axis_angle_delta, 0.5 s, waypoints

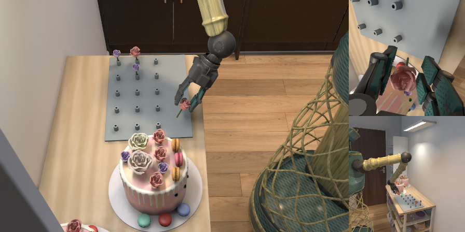R 494 -387 126, 58 -1 -81, -61 66 -44, 42. Camera 1009 277 1169, -34 -49 -80, -82 58 0

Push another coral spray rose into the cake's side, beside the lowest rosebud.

position: 1.3 7.9 -0.4; rotation: -0.20 -0.97 0.15 10.9; gripper: 4.2
